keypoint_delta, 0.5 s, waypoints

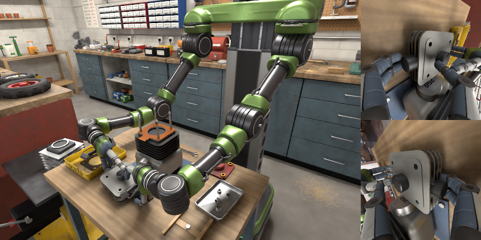R -252 511 608, 48 74 -47, -52 67 52, 107, tips 0 -86 141, 12 38 146, -12 38 146. L -179 505 535, -50 71 50, -50 -71 50, 65, tips 0 37 146, 12 -45 145, -12 -45 145. Base. Camera 549, -2 44 90, 100 4 0

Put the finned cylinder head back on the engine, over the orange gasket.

R500501501499501502503496495t500501500i500494500m500496500 L506504494504505496497496502t500500500i500506500m500508501 B500500500
